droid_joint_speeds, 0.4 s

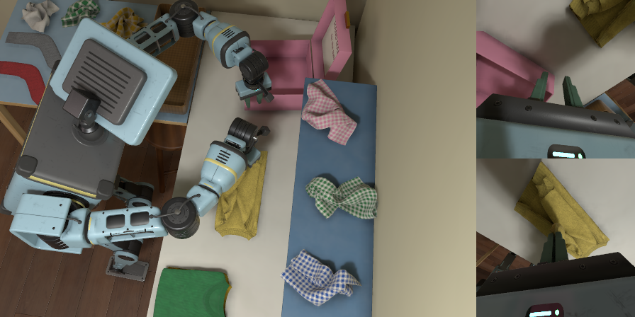R joints 122 -6 -88 64 92 -93 15, 529 93 916, -1 0 -100, 82 -57 -1, 2. L joints 122 55 -87 97 91 -94 -19, 538 328 922, 2 0 -100, -87 -49 -2, 30. Torso joints 367. Base. Camera 623 -610 2399, -7 43 -90, 99 13 -1

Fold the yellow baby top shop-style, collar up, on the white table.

[-0.08, -0.19, -0.10, -0.27, -0.04, 0.11, 0.39, 0.98, -0.01, 0.00, 0.00, 0.00, 0.00, 0.01, 0.00, 0.72, 0.003, 0.000, 0.000, 0.000]
